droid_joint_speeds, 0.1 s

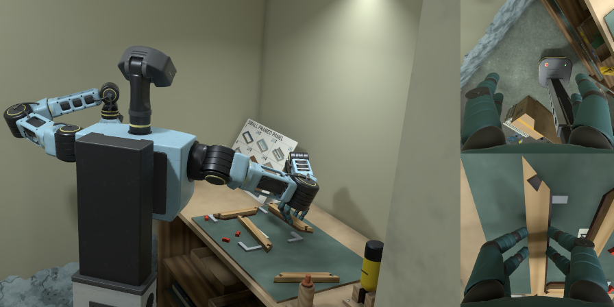R joints 46 59 -46 82 -112 92 61, 500 -413 73, -1 -1 -100, -69 72 0, 23, tips 18 -20 130, 19 20 131, -19 20 131, -19 -20 131. L joints 94 72 -70 133 -72 106 -26, 333 240 280, 0 0 -100, 0 -100 0, 112, tips 19 66 131, 19 -66 131, -19 -66 131, -19 66 131. Torso joints 721. Base. Camera -1313 -617 886, 92 23 -30, 26 -96 6

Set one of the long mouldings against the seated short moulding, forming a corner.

[0.04, -0.27, -0.06, -0.16, -0.09, -0.06, 0.16, 0.92, 0.000, 0.000, 0.000, 0.000, 0.000, 0.000, 0.000, 0.000, 0.000, 0.000, 0.000, 0.000, 0.00, 0.00, 0.00, 0.00, 0.00, 0.00, 0.00, 0.00, 0.000, 0.000, 0.000, 0.000, 0.000, 0.000, 0.000, 0.000, 0.000, 0.000, 0.000, 0.000, 0.000, 0.000, 0.000, 0.00]
